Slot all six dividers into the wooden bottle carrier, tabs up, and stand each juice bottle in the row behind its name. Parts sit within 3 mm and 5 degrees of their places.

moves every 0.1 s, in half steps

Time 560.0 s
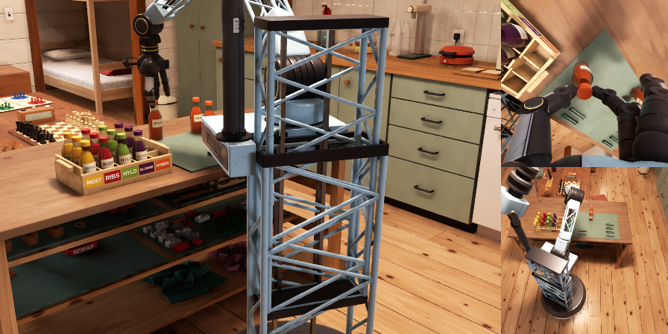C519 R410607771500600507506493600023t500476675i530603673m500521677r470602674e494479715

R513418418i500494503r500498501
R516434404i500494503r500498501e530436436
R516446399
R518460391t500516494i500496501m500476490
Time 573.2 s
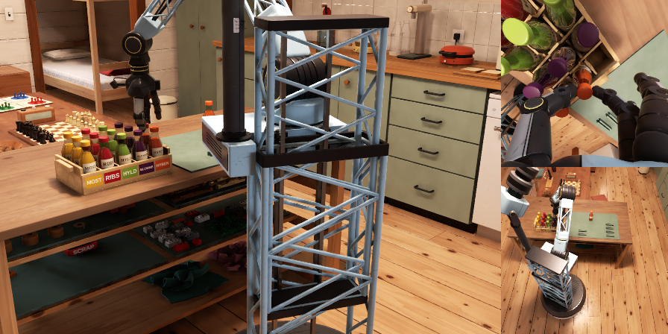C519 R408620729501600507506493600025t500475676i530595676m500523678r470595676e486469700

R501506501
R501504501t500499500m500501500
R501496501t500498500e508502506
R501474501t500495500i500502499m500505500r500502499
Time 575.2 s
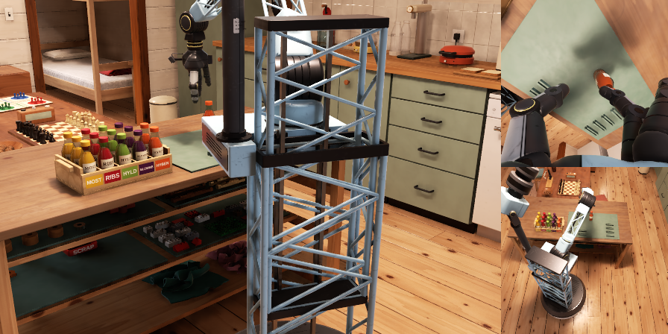C519 R449609803500600506506494600055t500460676i530625657m500538678r470623658e516482724

R553500596
R545500579
R533500557e516528526
R518500530
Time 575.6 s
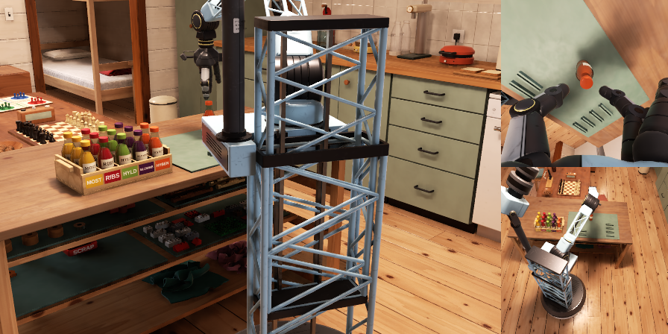C519 R457610817500600506506494600055t500460676i530625657m500538678r470623659e520490730

hold
hold
R499498499
R500502500t500502500m500498500r500502498
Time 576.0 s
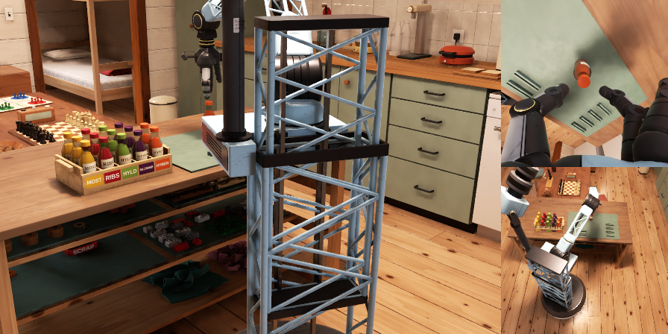C519 R457609819500600507506493600055t500460676i530625657m500538678r470623659e521490731

R499512501t500505500m500494500
R497526500t500509500m500491500
R497540500t500511500m500489500
R500544500t500512500m500488500
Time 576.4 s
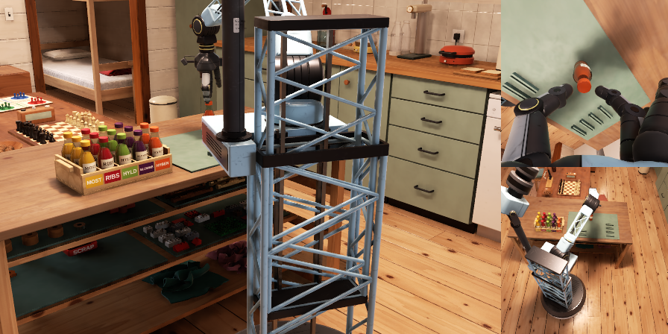C519 R457616819500600507506493600037t500468676i530625657m500528678r470622659e520492732

R500536500t500505500m500498500
R500524500t500506498i500498502m500490497r500501499
R500512500t500513496i500493506m500480493r500498502
R500504500t500520493m500469487r500495504
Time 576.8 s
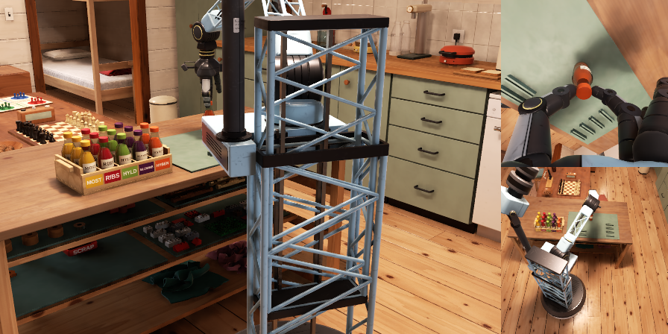C519 R457620819500600507506493600023t500474675i530621660m500521677r470620661e519494734

Rt500520492i500493506m500471487r500492506
Rt500520493i500492506r500492506
Rt500519493i500492506m500472488r500494504
Rt500518493i500492506r500498501
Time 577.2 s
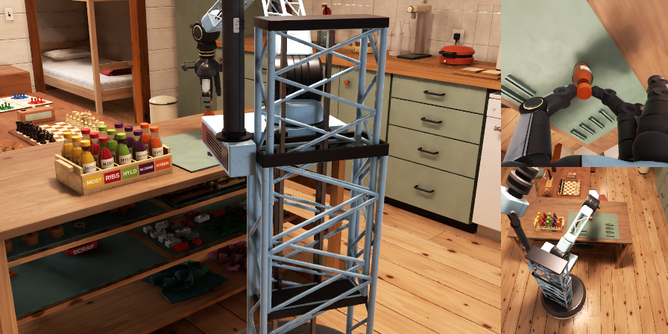C519 R457620819500600507506493600022t500476675i530612667m500521677r470607671e519495734

Rt500517494i500492505m500473489
Ri500493505
hold
R500498500i500496502m500474489r500504497
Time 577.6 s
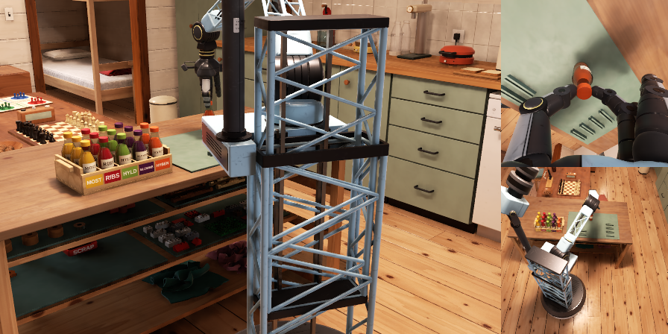C519 R457620819500600507506493600022t500476675i530606671m500521677r470603673e519494734

R499484499t500516494i500501499
R496468493
R482448476i500499500
R466438453e495458469
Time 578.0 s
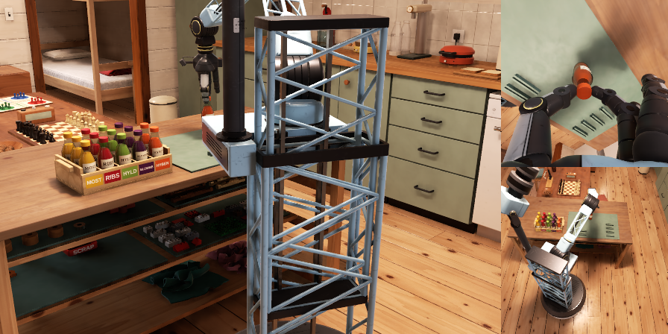C519 R455613816500600507506493600022t500475675i530604672m500521677r470601674e519491732

R446444432
R438460418i500495502m500475490
R433468412
R431470411i500495502
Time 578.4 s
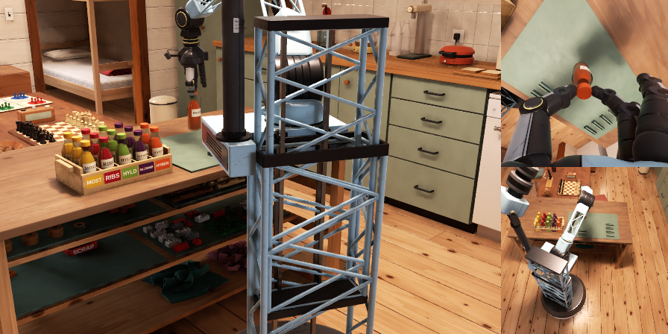C519 R442605799500600508506492600022t500475675i530599674m500521677r470601674e514481723

R434468411i500495502
R434470411e474470464
R433470412
R433470412t500515494m500476490
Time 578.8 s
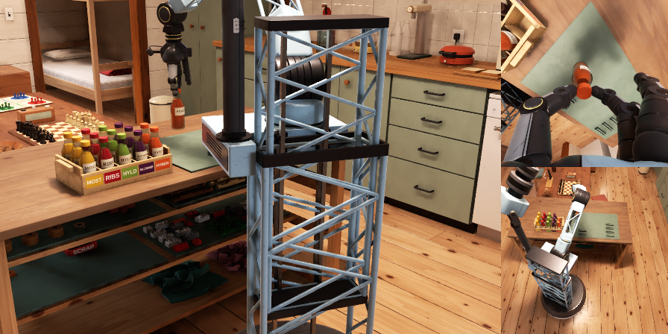C519 R428600781501600508506492599022t500475675i530595676m500521677r470601674e508474714

R431468411t500515495
R433470409
R434470411
R434470411m500477491e472482468
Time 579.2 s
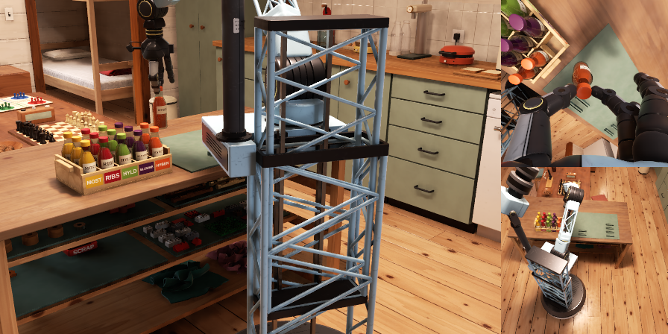C519 R414594762501600508506492600023t500475675i530595676m500521677r470601674e501468706

R433468412
R434474414
R438490418
R445510428
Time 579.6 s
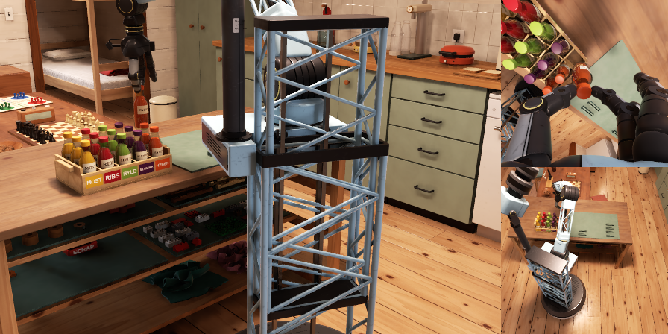C519 R401590745501600508506492600023t500475675i530595676m500521677r470601674e495466699

R467532457t500514495m500479491
R488542481
R500530497499500501500
hold
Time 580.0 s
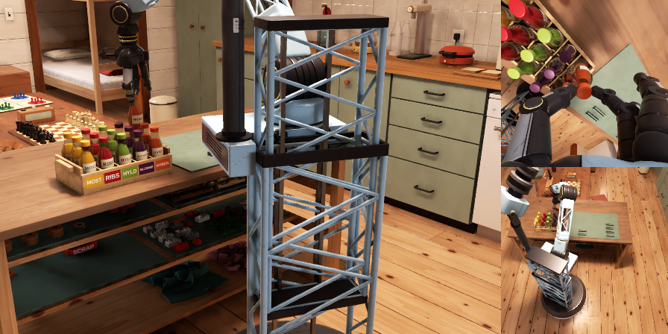C519 R398597741501600507506493600023t500475675i530595676m500521677r470601674e490468699

hold
hold
R500508503
R498522504e495514515
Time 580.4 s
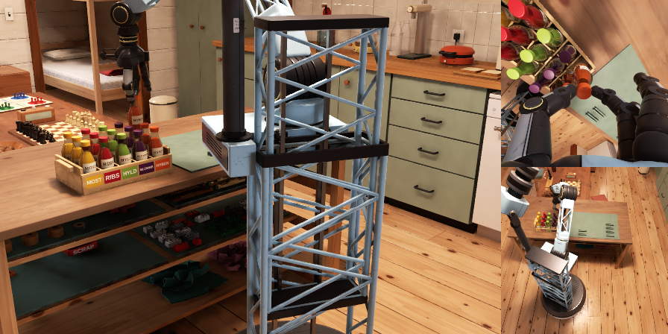C519 R398599741501600507506493600023t500475675i530595676m500521677r470601674e490468700

R497538503
R499546501
R500550500
R500552500
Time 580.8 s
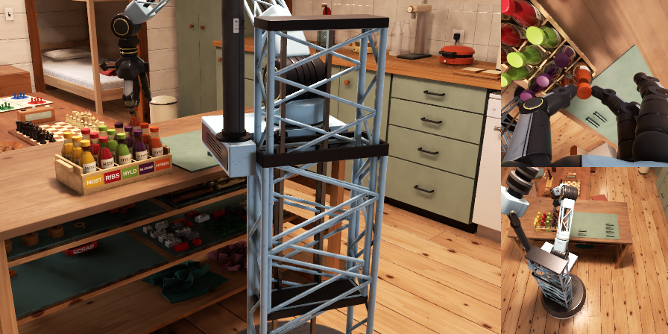C519 R398609742501600507506493600023t500475675i530595676m500521677r470601674e487472704

R501548499
R501542499
R501530499
R500522500
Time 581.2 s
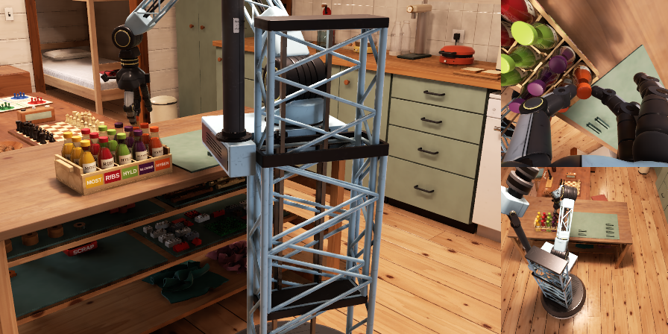C519 R398617742501600507506493600023t500475675i530595676m500521677r470601674e483476706

R500514500
R500508500
hold
R500500500
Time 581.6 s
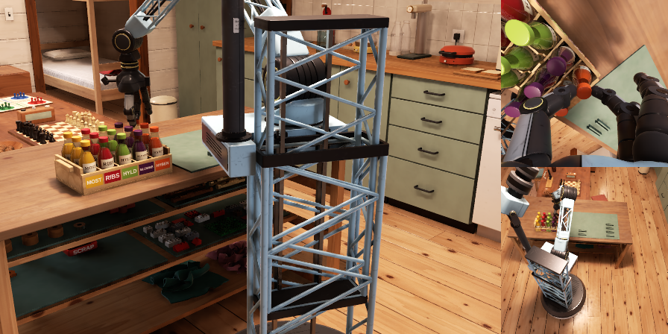C519 R398619742501600507506493600023t500475675i530595676m500521677r470601674e482477707

hold
hold
hold
R503496500
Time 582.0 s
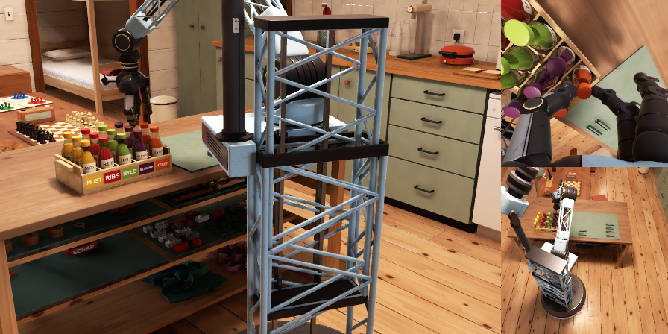C519 R398619742501600507506493600023t500475675i530595676m500521677r470601674e482477707

R504496499
hold
hold
R501498499
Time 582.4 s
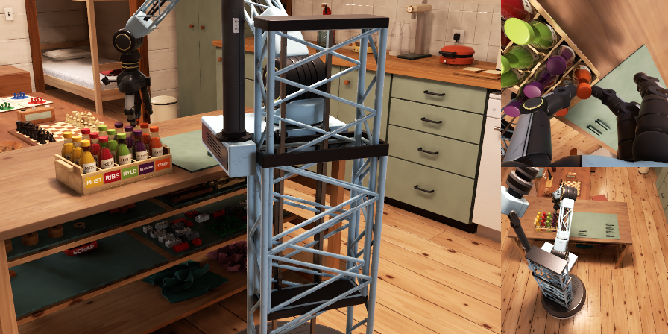C519 R398619742501600507506493600023t500475675i530595676m500521677r470601674e483477707

hold
hold
hold
R500504500t500507498m500489496r500503498
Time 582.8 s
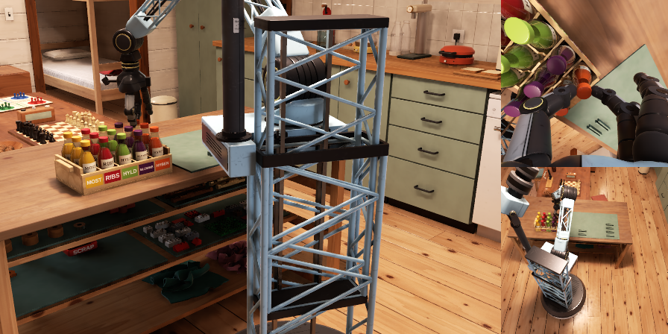C519 R398619741501600507506493600023t500475675i530595676m500521677r470601674e483477707

R500510500t500501500m500499500r500501500e501508510
Rt500499500m500501500
hold
Rt500499500m500500499
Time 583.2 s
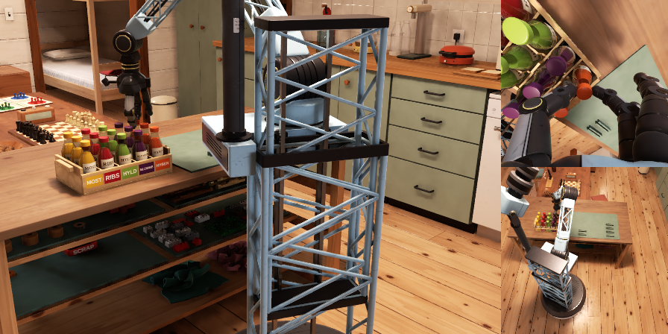C519 R398620741501600507506493600026t500473675i530595676m500523678r470602674e483478708

R503500500t500499500i500502499m500501500
R503482500t500494500i500507497m500506500r500505497
R500462500t500489500i500516491m500511500r500513491
R500436500t500486500i500517490m500513500r500515489
